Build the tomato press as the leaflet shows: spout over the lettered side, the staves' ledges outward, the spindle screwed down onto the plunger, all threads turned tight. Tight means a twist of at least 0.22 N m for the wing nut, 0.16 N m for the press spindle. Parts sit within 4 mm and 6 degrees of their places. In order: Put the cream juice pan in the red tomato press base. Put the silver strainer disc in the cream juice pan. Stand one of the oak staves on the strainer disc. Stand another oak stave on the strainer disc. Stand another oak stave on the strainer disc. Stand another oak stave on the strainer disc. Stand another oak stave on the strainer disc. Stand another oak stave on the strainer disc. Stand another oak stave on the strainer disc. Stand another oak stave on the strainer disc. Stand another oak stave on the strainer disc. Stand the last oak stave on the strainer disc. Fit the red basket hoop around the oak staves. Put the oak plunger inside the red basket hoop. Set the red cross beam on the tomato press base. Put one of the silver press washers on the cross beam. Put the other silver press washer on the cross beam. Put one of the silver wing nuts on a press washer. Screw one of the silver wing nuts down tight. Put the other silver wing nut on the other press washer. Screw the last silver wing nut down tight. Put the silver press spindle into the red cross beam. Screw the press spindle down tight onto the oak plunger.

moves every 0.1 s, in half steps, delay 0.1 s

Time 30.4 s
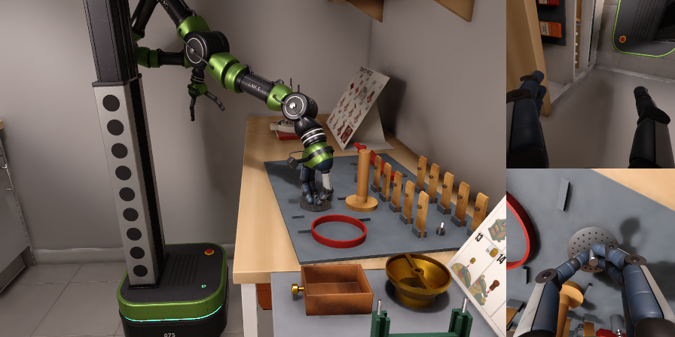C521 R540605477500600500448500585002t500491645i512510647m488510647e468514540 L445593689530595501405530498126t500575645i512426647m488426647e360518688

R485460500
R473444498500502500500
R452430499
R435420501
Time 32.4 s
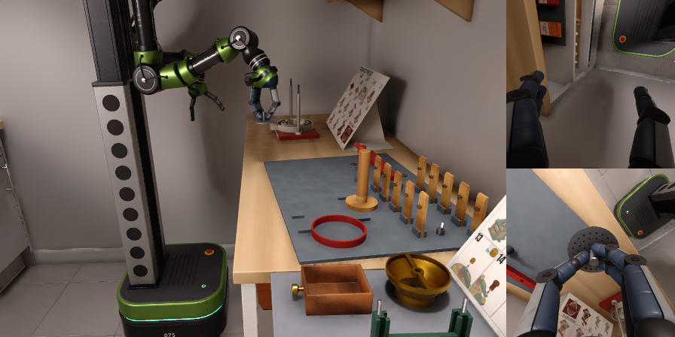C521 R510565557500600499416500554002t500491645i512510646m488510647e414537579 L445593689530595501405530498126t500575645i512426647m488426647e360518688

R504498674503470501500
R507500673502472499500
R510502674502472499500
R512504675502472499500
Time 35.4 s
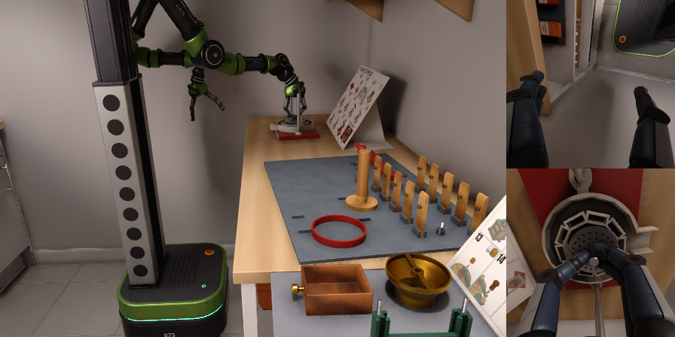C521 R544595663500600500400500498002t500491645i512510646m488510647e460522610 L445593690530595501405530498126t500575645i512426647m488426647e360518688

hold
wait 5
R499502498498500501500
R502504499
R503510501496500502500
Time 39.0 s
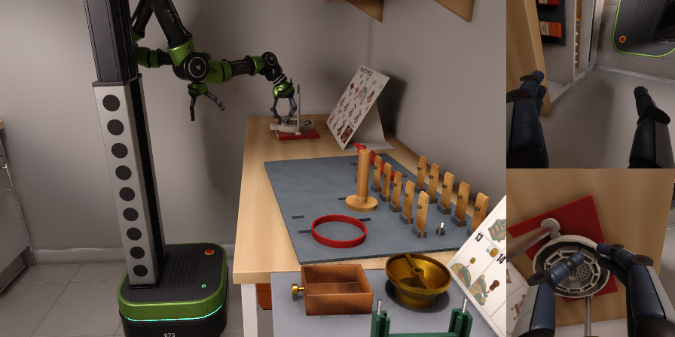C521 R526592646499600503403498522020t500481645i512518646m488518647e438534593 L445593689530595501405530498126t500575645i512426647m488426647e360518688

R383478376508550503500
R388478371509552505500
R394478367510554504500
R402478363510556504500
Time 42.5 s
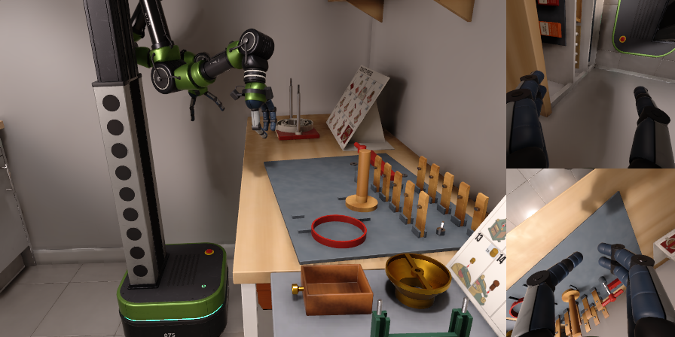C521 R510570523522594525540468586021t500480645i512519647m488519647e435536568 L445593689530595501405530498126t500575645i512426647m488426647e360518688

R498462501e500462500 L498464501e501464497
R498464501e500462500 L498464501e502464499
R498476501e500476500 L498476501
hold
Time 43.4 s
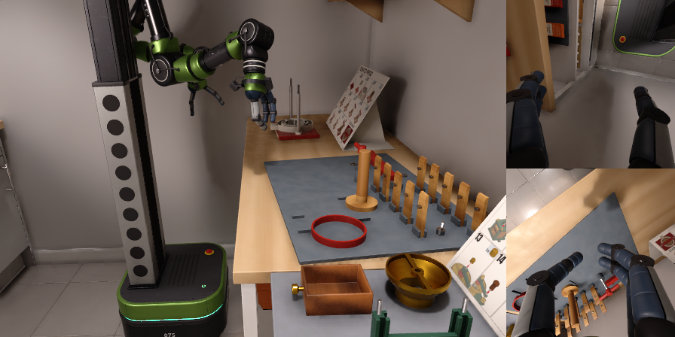C521 R510564523521594525540468586021t500480645i512519647m488519647e435529568 L444586689530595501405530498126t500575645i512426647m488426647e359512687

B492490527
R496498500 B490486536
B488482545
B486479554
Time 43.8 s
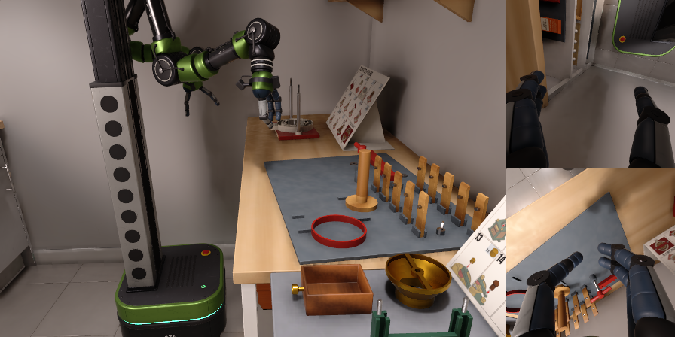C521 R516564529519594527532468589021t500480645i512519647m488519647e438529567 L436587689530595503405530490126t500575645i512426647m488426647e350512677

B485476561
B483474567
B482472573
B481470578
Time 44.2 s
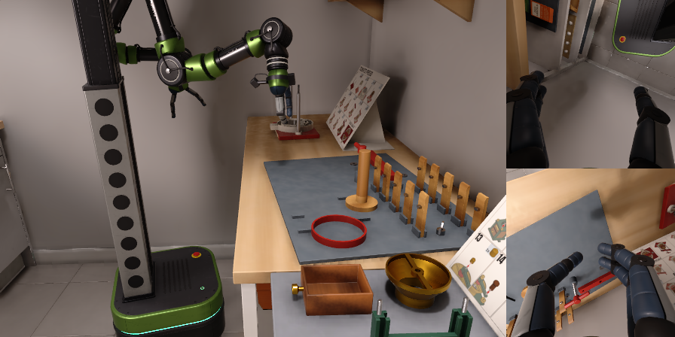C521 R526564539515594530518468593021t500480645i512519647m488519647e442529565 L422586684529595508408530475126t500575645i512426647m488426647e340512662

B481469581
B480468582
B479467583
B479467583
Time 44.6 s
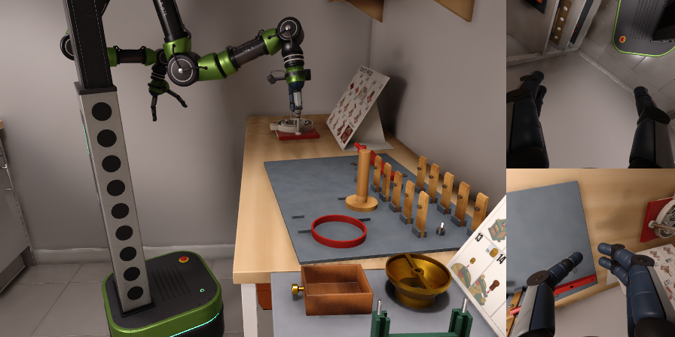C521 R537564558507594532495468595021t500480645i512519647m488519647e449529564 L401586675526595515416530454126t500575645i512426647m488426647e327512635

B480468582
B481470578
B482471574
B483473570
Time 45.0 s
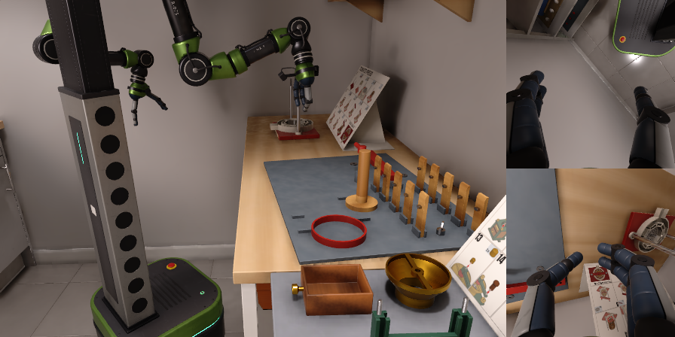C521 R543564579500594533473468591021t500480645i512519647m488519647e457529564 L384586660522595520430530435126t500575645i512426647m488426647e322512604

B484476564
B485479557
B487481549
B489484540
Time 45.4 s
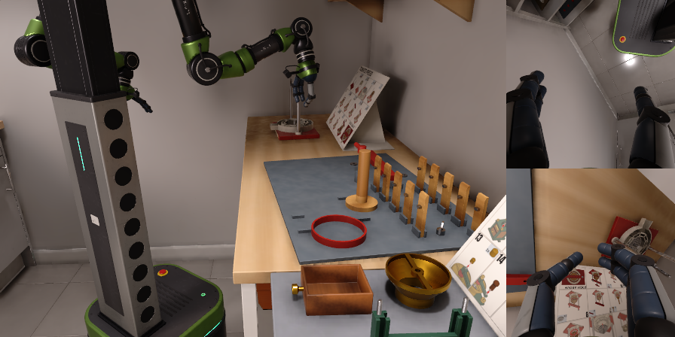C521 R545564598493594532455468583021t500480645i512519647m488519647e464529566 L372586645517595525445530422126t500575645i512426647m488426647e323512574

B492488531
B495492521
B497496511
hold
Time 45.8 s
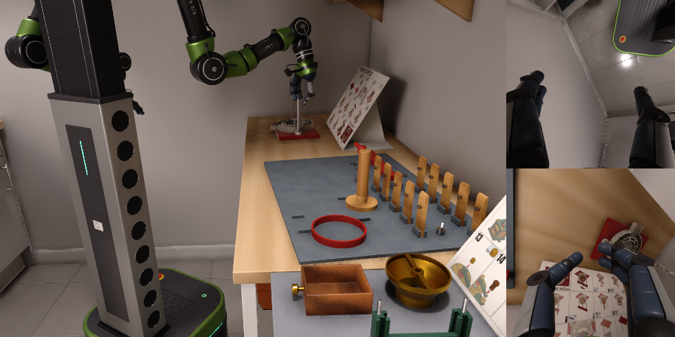C521 R544564605490594532448468579021t500480645i512519647m488519647e466529566 L368586638515595526451530418126t500575645i512426647m488426647e325512566

hold
hold
hold
hold
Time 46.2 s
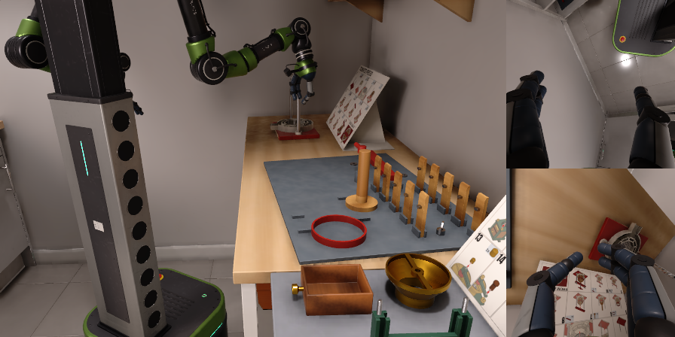C521 R544564606490594531448468579021t500480645i512519647m488519647e466529566 L368587638515595526451530418126t500575645i512426647m488426647e325512565

hold
R517500489501512502500
R537500476503524503500
R571500453504546505500
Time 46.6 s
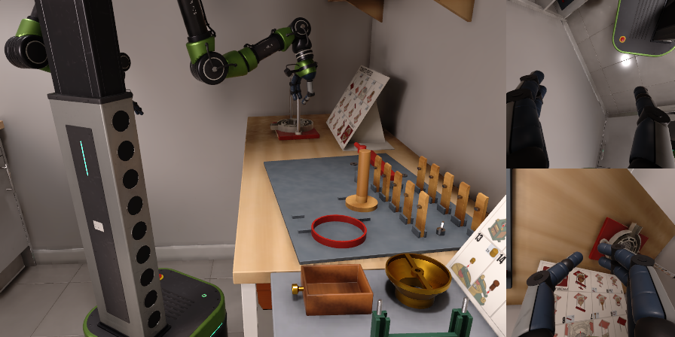C521 R545564606490594532449468580021t500480645i512519647m488519647e466529566 L368586638515595526451530418126t500575645i512426647m488426647e325512565

R596502429505564507500
R614504405503580507500
R617504386503586507500
R611504371501586508500
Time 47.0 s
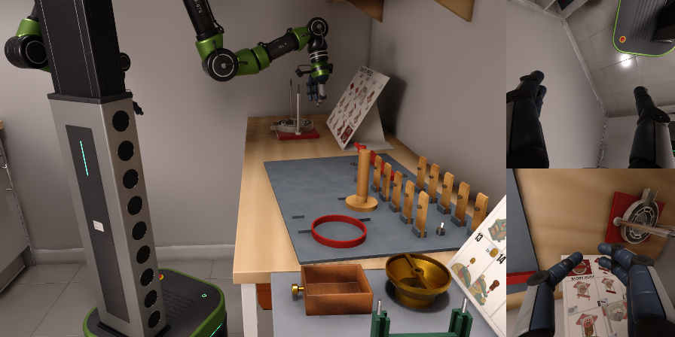C521 R562565593500593537486464592021t500480645i512519647m488519647e481525566 L368586638515595526451530418126t500575645i512426647m488426647e325512565

R600506361500584506500
R583508352499582507500
R572512346496580506500
R557514342496578506500
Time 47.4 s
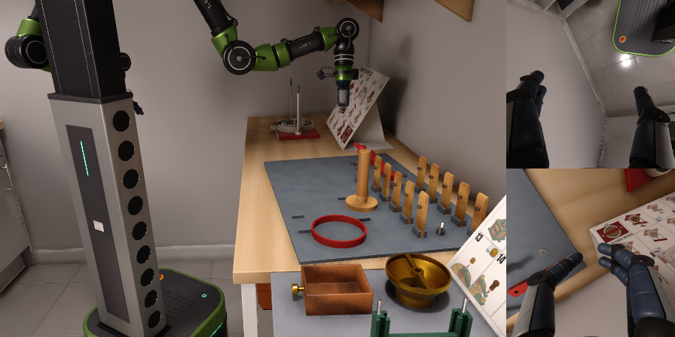C521 R578566572512593535528463589021t500480645i512519647m488519647e491521562 L368586638515595526451530418126t500575645i512426647m488426647e325512565

R546518340494578507500
R531520335495576509500
R519522334493574509500
R505522331493572509500
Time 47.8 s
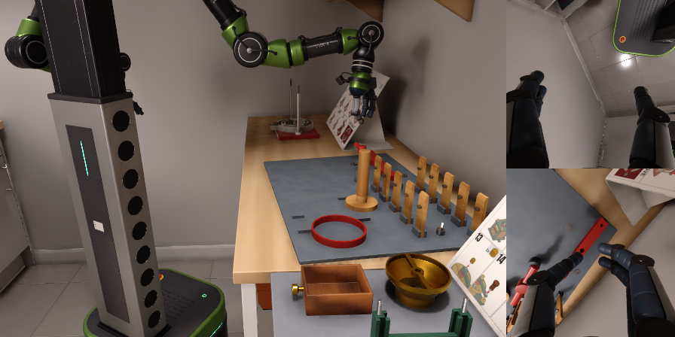C521 R588570544522594525567467567021t500480645i512519647m488519647e502515552 L368586638515595526451530418126t500575645i512426647m488426647e325512565

R493524334493572509500
R482522338491568510500
R472520351491564510500
R472514382493550509500
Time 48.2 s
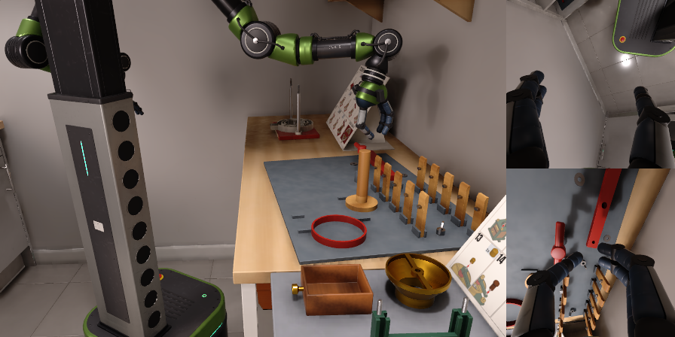C521 R588574515524596512591474533021t500480645i512519647m488519647e508508540 L368586638515595526451530418126t500575645i512426647m488426647e325512565

R473510416494536507500
R483504455497520503500
hold
R497498497
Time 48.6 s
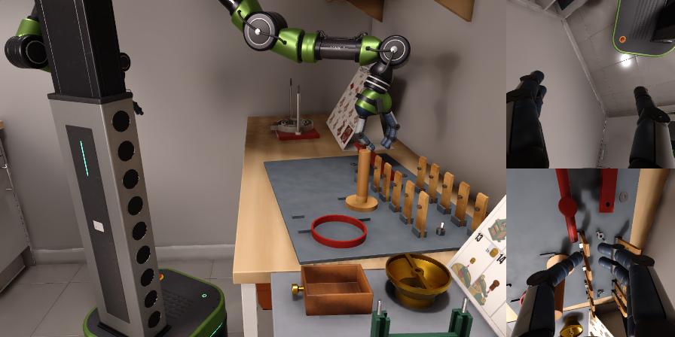C521 R584577497521598503597479510021t500480645i512519647m488519647e511503531 L368586638515595526451530418126t500575645i512426647m488426647e325512565

hold
hold
hold
hold
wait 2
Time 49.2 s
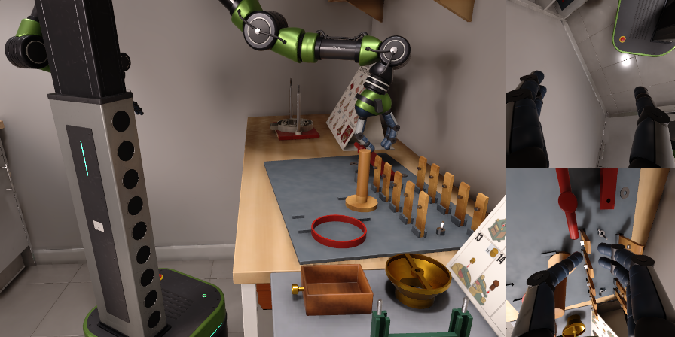C521 R584577497521598502597479510021t500480645i512519647m488519647e511503531 L368586638515595526451530418126t500575645i512426647m488426647e325512565

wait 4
R499506503
R499516503
R502528504
R501538502498500501500
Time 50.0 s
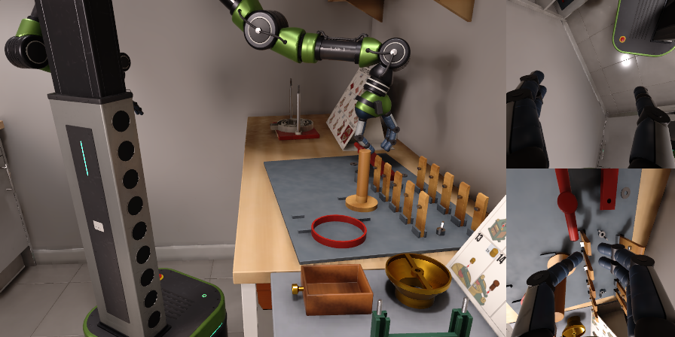C521 R584579497521598502597479510021t500480645i512519647m488519647e512502531 L368586638515595526451530418126t500575645i512426647m488426647e325512565

R501540502
R497538503
R498526501
R496518502
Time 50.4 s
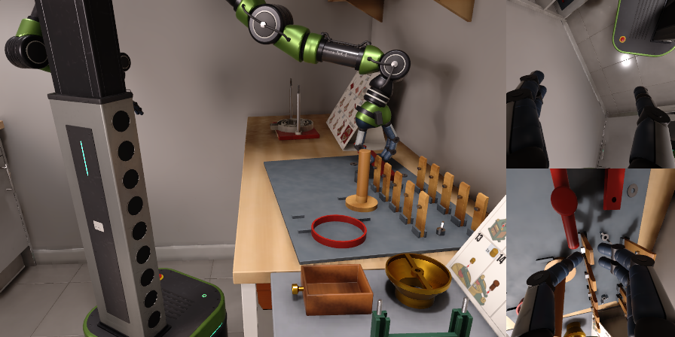C521 R584586498520598502597480510021t500480645i512519647m488519647e515499530 L368586638515595526451530418126t500575645i512426647m488426647e325512565

R498508501
hold
hold
hold
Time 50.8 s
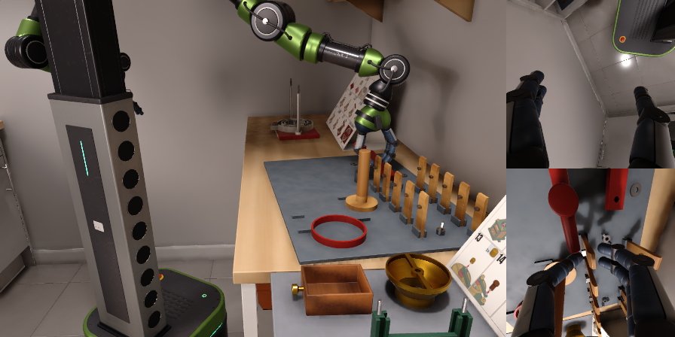C521 R584588498520598502597479510021t500480645i512519647m488519647e516497530 L368586638515595526451530418126t500575645i512426647m488426647e325512565

Rt500504500i500496500m500496500
Rt500505500i500495500m500495500
Rt500505500i500495500m500495500
Rt500505500i500495500m500495500
Rt500505500i500495500m500495500
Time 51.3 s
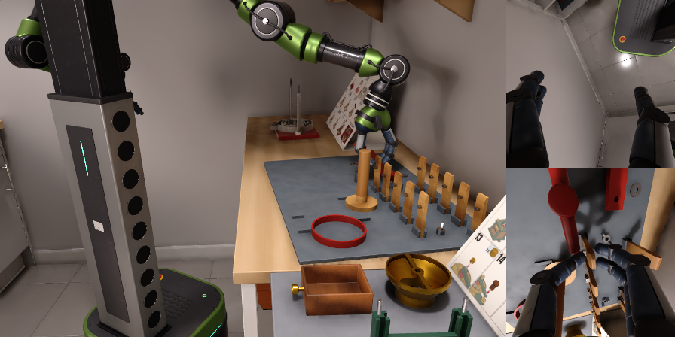C521 R584588498520598502597479510011t500485645i512514647m488514647e516497530 L368586638515595526451530418126t500575645i512426647m488426647e325512565

Rt500505500i500495500m500495500
Rt500505500i500495500m500494500
Rt500501499i500499499m500498499
Rt500505498i500496498m500496498
Rt500509495i500493496m500493496
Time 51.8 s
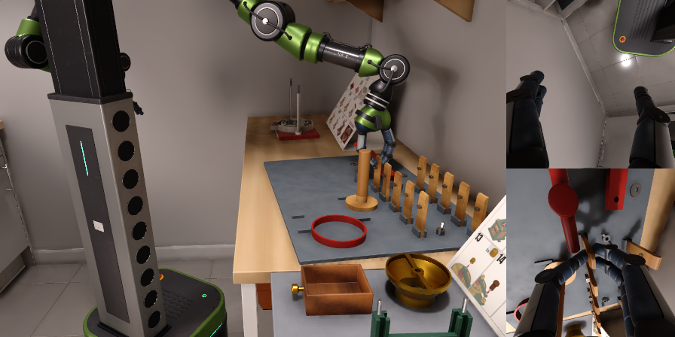C521 R584587498520598502597479510005t500488646i512511647m488510647e516497530 L368586638515595526451530418126t500575645i512426647m488426647e325512565

R498496501t500511495i500492497m500492497
R498490501i500492497m500492497
R498480501
R496468502500498500500
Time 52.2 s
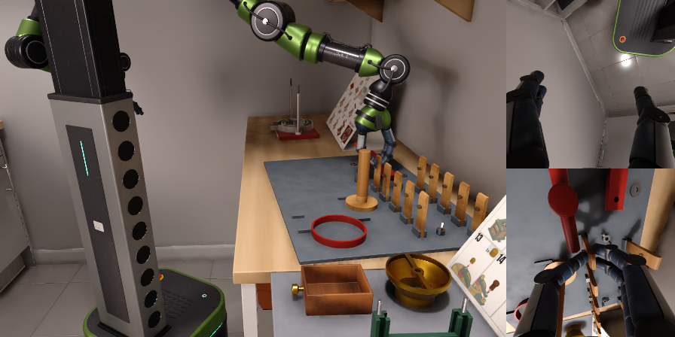C521 R584587498520598502597479510003t500489645i512510646m488510647e516497530 L368586638515595526451530418126t500575645i512426647m488426647e325512565

R500458506502496499500
R508456525503490497500
R520458548505482496500
R532460582508468494500
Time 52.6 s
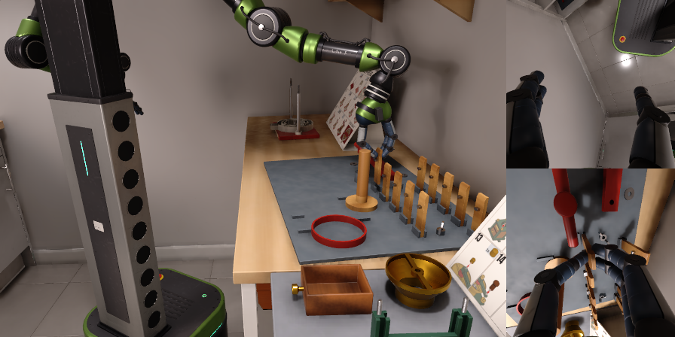C521 R585581499521598503597479512003t500489645i512510646m488510647e513501532 L368586638515595526451530418126t500575645i512426647m488426647e325512565

R544458610511456491500
R546456630515448489500
R544456642517442489500
R536460648517436489500
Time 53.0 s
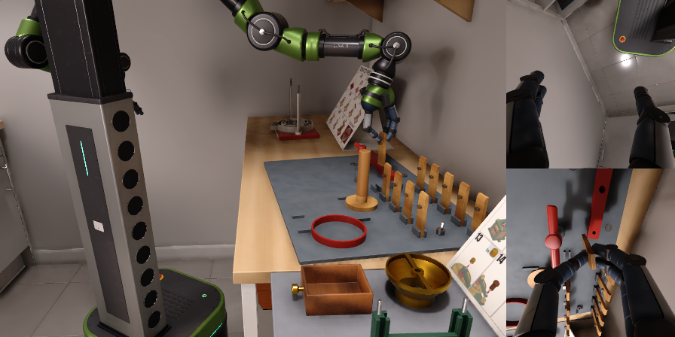C521 R593573518524596516589472535003t500489645i512510646m488510647e513504541 L368586638515595526451530418126t500575645i512426647m488426647e325512565

R528464651518430486500
R515472650518422486500
R500480645516418487500
R483494635514414488500
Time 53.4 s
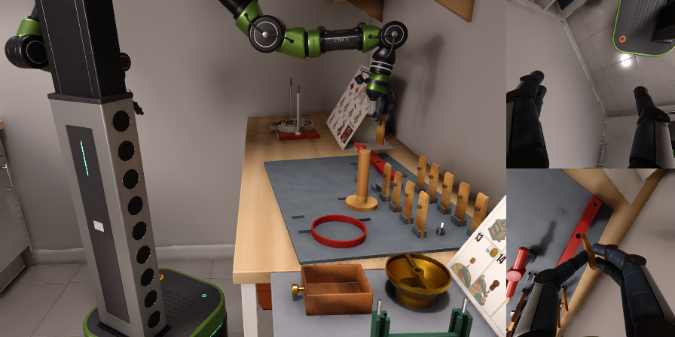C521 R598568545520592535565461566003t500489645i512510646m488510647e512506550 L368586638515595526451530418126t500575645i512426647m488426647e325512565

R467504624514412488500
R455516604512414488500
R447522585511420489500
R451522559507436491500
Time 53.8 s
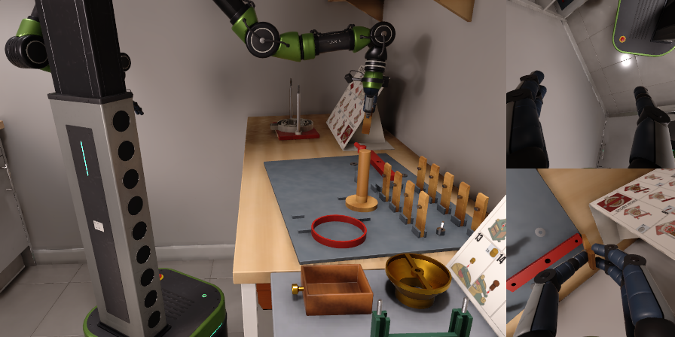C521 R592569566504588548522452585003t500489645i512510646m488510647e507512557 L368586638515595526451530418126t500575645i512426647m488426647e325512565

R462518538505454491500
R477508518502474495500
R488504507
hold
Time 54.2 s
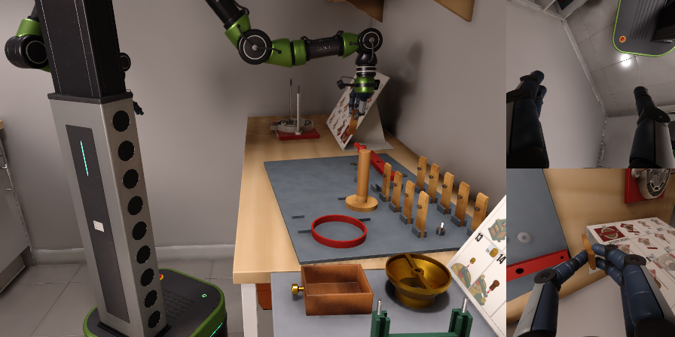C521 R586572573494586550497450586003t500489645i512510646m488510647e503515559 L368586638515595526451530418126t500575645i512426647m488426647e325512565

hold
hold
hold
hold
hold
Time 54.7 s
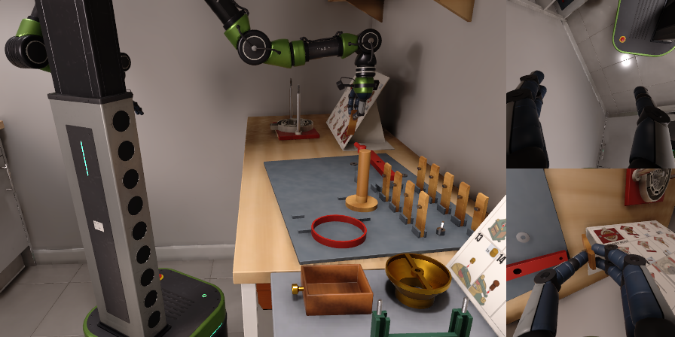C521 R586572573494586550496450586003t500489645i512510646m488510647e502515559 L368586638515595526451530418126t500575645i512426647m488426647e325512565

R496496500
hold
hold
R497498499
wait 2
R497502499 L497504499
R497514499e502516499 L497516499e498516501
R497528499e502532499 L497532499e500532500
R497536499e502540499 L498538501e500542500
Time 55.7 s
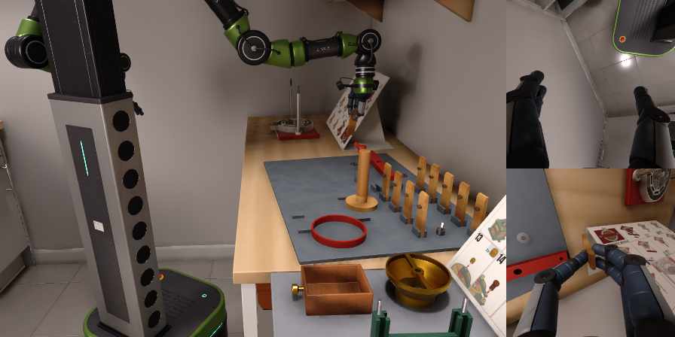C521 R586573573494586550496450586003t500489645i512510646m488510647e502515559 L368587638515595526451530418126t500575645i512426647m488426647e325512565

R498526501e502532499 L498528501e500532500
hold
hold
hold
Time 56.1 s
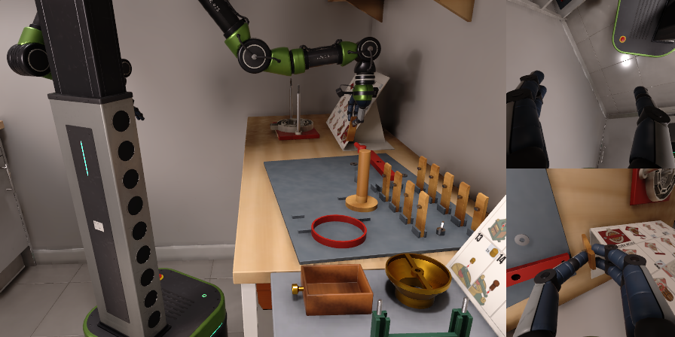C521 R586578573494586550496450586003t500489645i512510646m488510647e502521559 L368592638515595526451530418126t500575645i512426647m488426647e325518565

R491498519501490497500
R484496546503476497500
R474492589501454493500m500491496
R466486625502434490500
